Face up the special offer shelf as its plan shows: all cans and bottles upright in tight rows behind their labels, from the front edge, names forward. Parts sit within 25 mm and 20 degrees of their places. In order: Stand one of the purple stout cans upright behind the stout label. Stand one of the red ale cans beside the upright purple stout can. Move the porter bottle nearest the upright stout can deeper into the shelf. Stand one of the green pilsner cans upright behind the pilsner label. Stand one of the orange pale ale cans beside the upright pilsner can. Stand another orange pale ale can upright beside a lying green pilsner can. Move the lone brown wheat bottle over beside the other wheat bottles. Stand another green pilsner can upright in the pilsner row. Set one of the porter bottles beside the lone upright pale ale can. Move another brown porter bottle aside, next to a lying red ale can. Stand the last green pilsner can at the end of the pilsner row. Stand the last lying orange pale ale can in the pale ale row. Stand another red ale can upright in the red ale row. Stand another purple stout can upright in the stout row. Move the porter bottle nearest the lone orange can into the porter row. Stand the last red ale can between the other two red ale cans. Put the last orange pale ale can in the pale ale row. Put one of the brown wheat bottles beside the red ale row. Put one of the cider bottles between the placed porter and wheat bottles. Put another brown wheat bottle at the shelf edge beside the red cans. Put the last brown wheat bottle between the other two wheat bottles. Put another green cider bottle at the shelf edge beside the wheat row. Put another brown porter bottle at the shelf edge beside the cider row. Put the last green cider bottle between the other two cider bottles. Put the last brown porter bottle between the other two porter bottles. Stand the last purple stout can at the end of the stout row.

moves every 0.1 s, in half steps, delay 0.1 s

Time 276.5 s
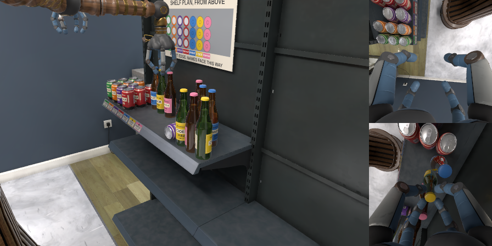C522 R474569593500600500598500517036t500472679i528500679m500528678r472500679e389491532 L354524628500600500493500400100t500560679i559500679m500440679r441500679e252449603

R499454496
R499446496
R498452495
R499470497
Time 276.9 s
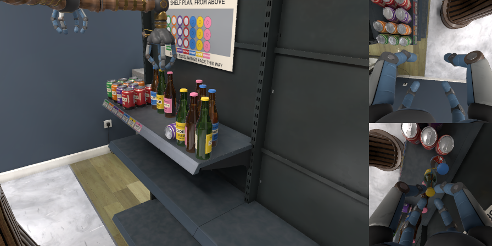C522 R474562593500600500599500517036t500472679i528500679m500528678r472500679e388488532 L354524628500600500493500400100t500560679i559500679m500440679r441500679e253449603

R499490497
hold
hold
B500501500
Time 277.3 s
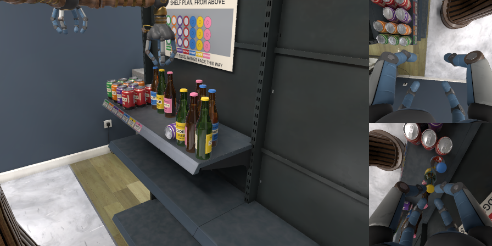C522 R474558593500600500598500517036t500472679i528500679m500528678r472500679e388487533 L354524628500600500493500400100t500560679i559500679m500440679r441500679e253449603

B500507499
B501517498
B501524498
B501525498
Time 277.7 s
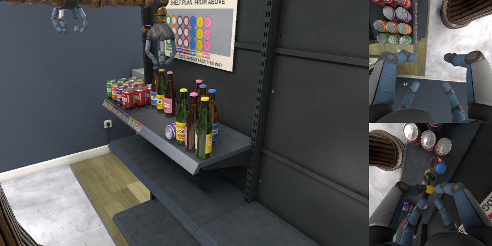C522 R474558594500600501599500517036t500472679i528500679m500528678r472500679e386486535 L353523630500600500492500400100t500560679i560500679m500440679r441500679e251449607

B501520498
hold
hold
hold
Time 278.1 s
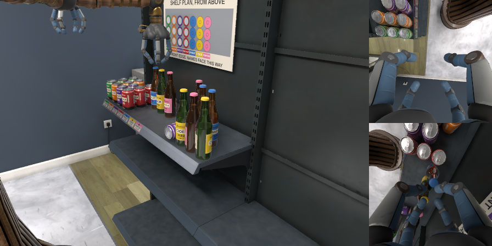C522 R468559604501600499599499517036t500472679i528500679m500528678r472500679e382487542 L348525640501600499492499400100t500560679i559500679m500440679r441500679e247449614

hold
hold
hold
hold
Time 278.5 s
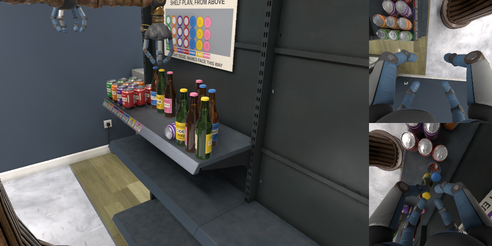C522 R471558599500600501599500516036t500472679i528500679m500528678r472500679e383486542 L351523636500600500492500400100t500560679i560500679m500440679r441500679e248449614

hold
hold
hold
R506496483500498500500t500498500i502500500m500502500r498500500 L501496490
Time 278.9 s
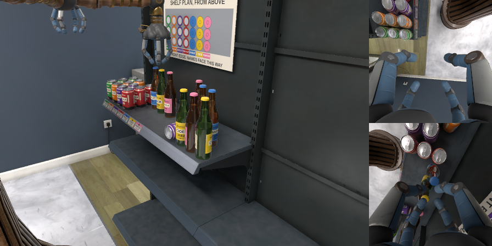C522 R469558602500600500599500517036t500472679i528500679m500528678r472500679e383487542 L349524639500600499492499400100t500560679i559500679m500440679r441500679e247449614

R510498478500494500500 L499498496
R516498465500488500500
R526498450500484500500
R539498431500478500500e511502499
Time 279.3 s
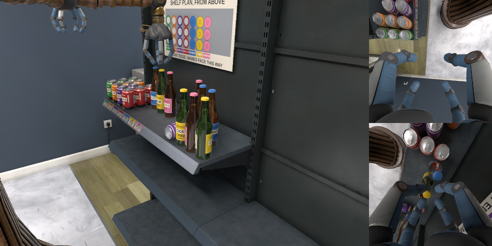C522 R472558597500600500598500521039t500471679i529500679m500529678r470500679e382487542 L350524638500600500492500400100t500560679i559500679m500440679r441500679e248449614

R549498413500472500500e519504500
R560498394500468500500e522504499
R568500382498464499500e532506498
R570498376498462499500e541510497
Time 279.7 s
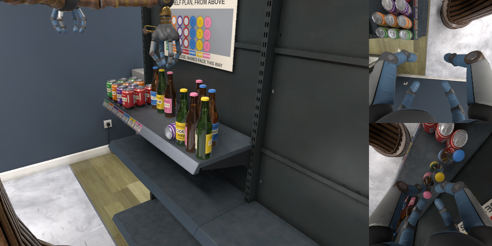C522 R482558579500600501591499541040t500470679i530500679m500530678r470500679e384488542 L349524638500600500492500400100t500560679i559500679m500440679r441500679e248449614

R570498376498460499500e550510496
R570500376498460499500e557510494
R570500378497460501500e567510491
R569498380499462502500e570510488
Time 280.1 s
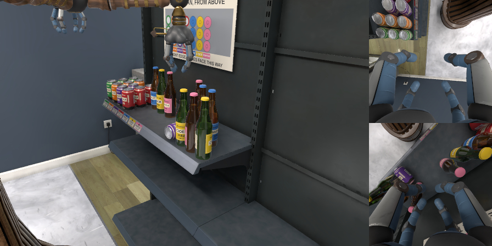C522 R499558552500600501574499567040t500470679i530500679m500530678r470500679e394489541 L349524638500600500492500400100t500560679i559500679m500440679r441500679e248449614

R568498384500464500500e575506486
R559500396498468499500e565510484
R548500411498472499500e558508484
R537498428499478497500
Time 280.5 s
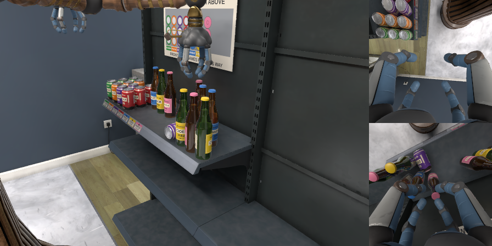C522 R513558527499600501553500585040t500470679i530500679m500530678r470500679e410490538 L349524638500600500492500400100t500560679i559500679m500440679r441500679e247449614

R527498446501484498500
R518498466500490500500
R509498480498494499500
hold
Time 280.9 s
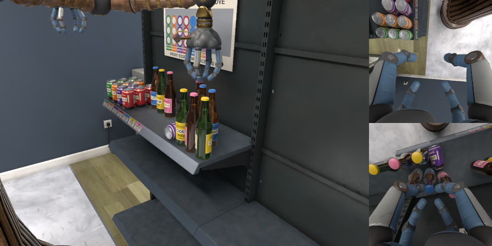C522 R520558515500600501541499591040t500470679i530500679m500530678r470500679e418491535 L349524638500600500492500400100t500560679i559500679m500440679r441500679e247449614

R500500494
R499500496
hold
hold
hold
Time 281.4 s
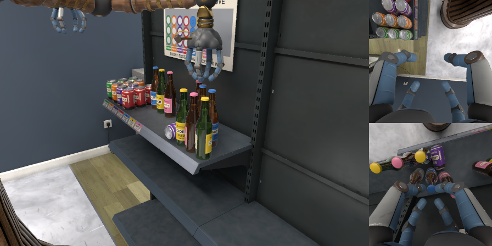C522 R521558514500600500540500592040t500470679i530500679m500530678r470500679e419492535 L349524638500600500492500400100t500560679i559500679m500440679r441500679e247449614

R498502499
R497508503
R497526503
R498544499t500503500i497500500m500498500r503500500e499522497
R499546497t500508500i492500500m500492500r508500500e503518497
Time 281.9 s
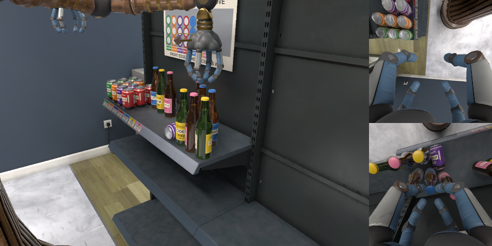C522 R520561515500600500540500592040t500470679i530500679m500530678r470500679e418494535 L349524638500600500492500400100t500560679i559500679m500440679r441500679e247449614

R499536496t500505500i495500500m500496500r505500500
R499518496t500505500i495500500m500495500r505500500
Rt500500499i495500500m500495500r505500500
Rt500499500i495500500r505500500
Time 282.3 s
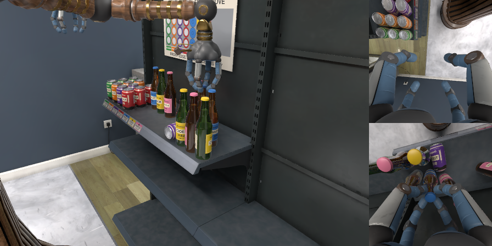C522 R520569516500600500540500592028t500477679i524500679m500525679r476500679e418497535 L349524638500600500492500400100t500560679i559500679m500440679r441500679e247449614

Rt500499500i494500500m500495500r506500500
Ri498500499m500499499r502500499
Rt500510495i483500490m500484491r517500490
Rt500521488i469500479m500470480r532500479
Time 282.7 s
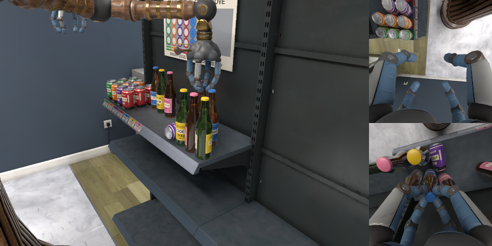C522 R520569516500600500540500592025t500476679i521500680m500521679r478500680e418497535 L349524638500600500492500400100t500560679i559500679m500440679r441500679e247449614

Rt500527482i459500468m500461470r541500468
Ri460500469m500462471r541500469
Rt500525484i461500470m500463472r540500470
Re501518496
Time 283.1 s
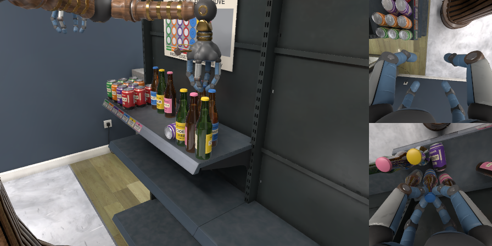C522 R520570516500600500540500592019t500480677i519500678m500518677r480500678e418497535 L349524638500600500492500400100t500560679i559500679m500440679r441500679e247449614

Re505530493
R499496496e505536491
Re505534491
R499486496
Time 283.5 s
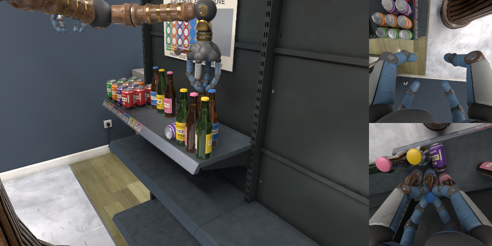C522 R520570516500600500540500592019t500480677i519500678m500518677r480500678e418503534 L349524638500600500492500400100t500560679i559500679m500440679r441500679e247449614

R499468496
R497434497
R494396500
R485370507
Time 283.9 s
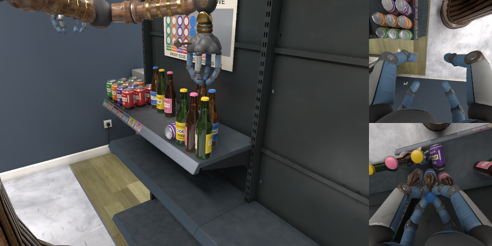C522 R520560516500600500540500592019t500480677i519500678m500518677r480500678e418502534 L350524638500600500492500400100t500560679i559500679m500440679r441500679e247449614

R475360519e496428511
R462362531e480422514
R447372543e465428515
R432400555e444436516 Le506504506
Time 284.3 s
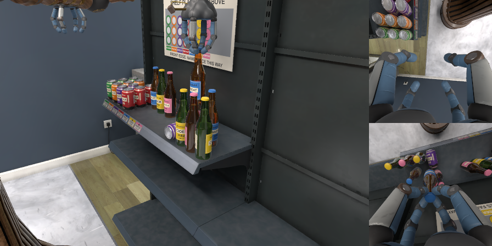C522 R514530522501600500540499592019t500480677i519500678m500518677r480500678e415487537 L349524638500600500492500400100t500560679i559500679m500440679r441500679e247449614

R420434567499502502500e426454517
R407466578e416478516
R399486584i461501470e409500513
R395494589e402506508
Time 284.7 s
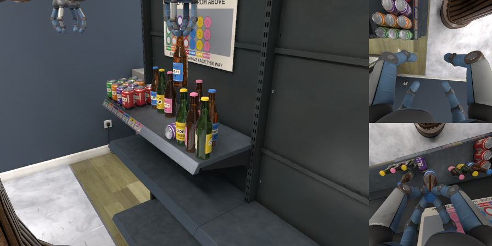C522 R495518538500600500541500591019t500480677i519500678m500518677r480500678e398478541 L349524638500600500492500400100t500560679i559500679m500440679r441500679e247449614

R395498589e406508503
R395494589e411504499
R395494589501502503500e415502494
R396496587e424500493
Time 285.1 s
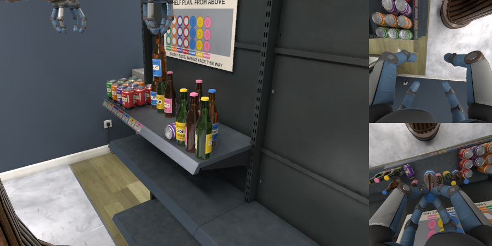C522 R471518559501600500541500591019t500480677i519500678m500518677r480500678e376480542 L349524638500600500492500400100t500560679i559500679m500440679r441500679e248449614

R399496586e432500489
R407494578e444498491
R417496569e456498491
R432508557e463500491
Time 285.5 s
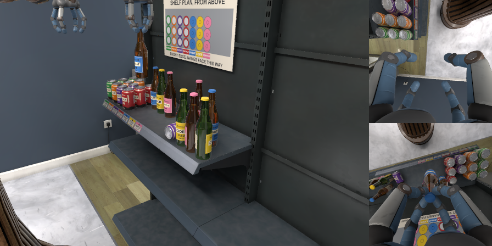C522 R450519578500600500542500591019t500480677i519500678m500518677r480500678e360481540 L349524638500600500492500400100t500560679i559500679m500440679r441500679e248449614

R445526544502500501500e473518493
R460546531e489564494
R475566519e506592496
R487588508e503588491
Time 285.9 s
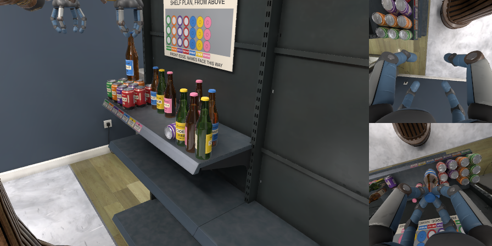C522 R438527588500600500542500591019t500480677i519500678m500518677r480500678e353487538 L349524638500600500492500400100t500560679i559500679m500440679r441500679e248449614

R496596501e499566489
R500600494e493540491
R500600494e488524492
R499590496e489512494
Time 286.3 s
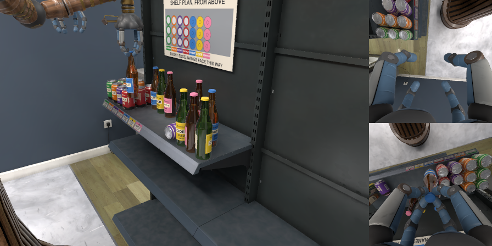C522 R437550589500600500542500591019t500480677i519500678m500518677r480500678e352503535 L349524638500600500492500400100t500560679i559500679m500440679r441500679e248449614

R499578496e494518494
R499560496t500524484i461502470r540499470e501520496
R499540496
R499518496
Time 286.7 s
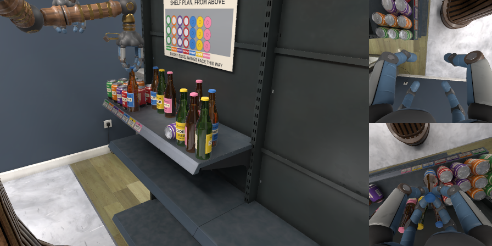C522 R437567590500600500542500591019t500480677i519500678m500518677r480500678e350507534 L349524638500600500492500400100t500560679i559500679m500440679r441500679e248449614

Rt500523485i462502472m500465474r538499472
R498498495t500511494i480501489m500482490r520499489
Rt500499500i499500500m500499500r501500500
Ri501500500m500501500r499500500
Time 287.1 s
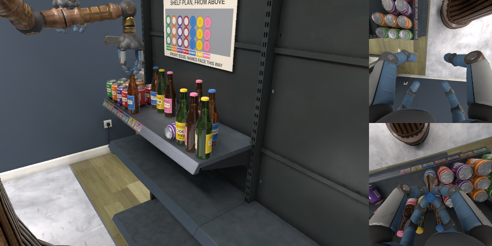C522 R437569589500600500542500591020t500479677i519500678m500519678r480500679e349509533 L349524638500600500492500400100t500560679i559500679m500440679r441500679e248449614

Rt500499499i501500499m500501499r499500499
R501496498t500499499i501500499m500501499r499500499
Rt500498499i502500499m500502499r498500499
Rt500498499i503500499m500503499r497500499
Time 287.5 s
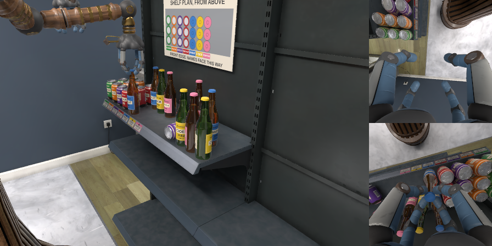C522 R437569590500600500542500591026t500476677i522500679m500521678r477500679e349509533 L349524638500600500492500400100t500560679i559500679m500440679r441500679e248449614

Rt500498500r498500500
Ri501500500m500501500
hold
Rt500501500
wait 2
R499462496t500498500i505500500m500504501r496500500
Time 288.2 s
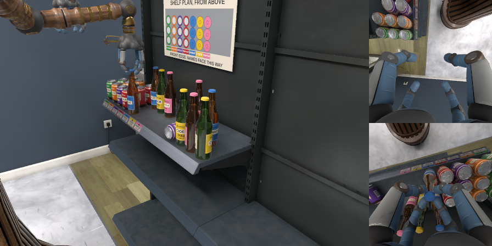C522 R437569590500600500542500591030t500474677i524500678m500523677r475500679e350509533 L349524638500600500492500400100t500560679i559500679m500440679r441500679e248449614

R502424494t500496501i505500501m500505501
R506410487t500495501m500505501r496500500
R516418478t500498501m500503501
R528448467i501500500
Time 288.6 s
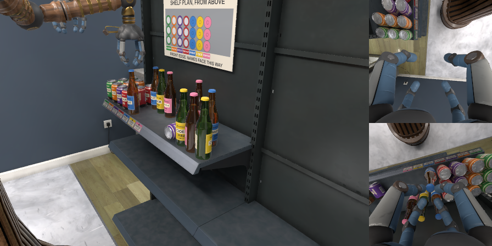C522 R438556589500600501542500591038t500470678i528500679m500527678r472500679e350504535 L349524638500600500492500400100t500560679i559500679m500440679r441500679e248449614

R540484459500498500500i501500500e514468509
R550500447500496500500t500501500m500501500e517458512
R558498435498496499500e528476512
R571500423498496499500e543500511
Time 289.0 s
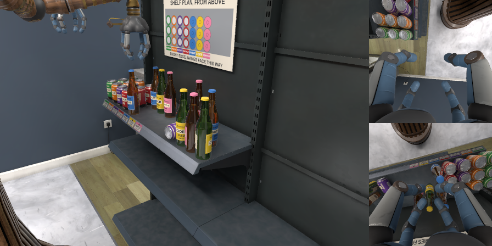C522 R446550581500600501540499592039t500470679i529500679m500529679r471500679e353496537 L349524638500600500492500400100t500560679i559500679m500440679r441500679e248449614

R582498414500496500500e555498513
R591500402500496500500e562474515
R597500398498494499500e573474515
R598498399498494499500e579494510
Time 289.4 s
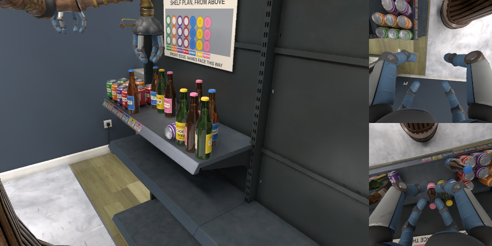C522 R464550562499600501537499593039t500470678i529500679m500529679r471500679e364493540 L349524638500600500492500400100t500560679i559500679m500440679r441500679e248449614

R597500396498494499500e587502507
R597498398499494497500e592504502
R597498398501496498500e598502498
R597498396500496500500e606500492
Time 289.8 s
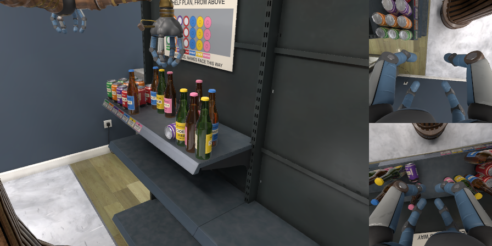C522 R487550540499600500532500595039t500470678i529500679m500529679r471500679e384492541 L349524638500600500492500400100t500560679i559500679m500440679r441500679e248449614

R597498396498494499500e606504486
R593500403499494497500e599504481
R584500410501496498500e594500478
R572498421501496498500e580502477
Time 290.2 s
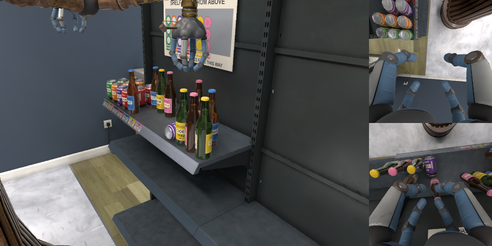C522 R508550518499600500528500596039t500470678i529500679m500529679r471500679e408492538 L349524638500600500492500400100t500560679i559500679m500440679r441500679e247449614

R561502432e567504477
R549516445499498497500e558508478
R538528456
R528532467501498498500
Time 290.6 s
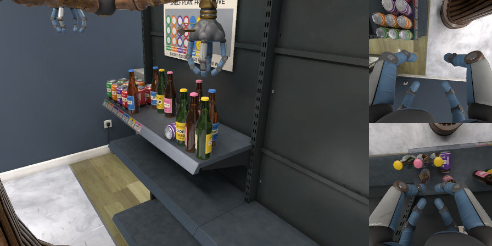C522 R523552503499600500526500597039t500470678i529500679m500529679r471500679e424492533 L349524638500600500492500400100t500560679i559500679m500440679r441500679e247449614

R520530477
R509520486
hold
hold
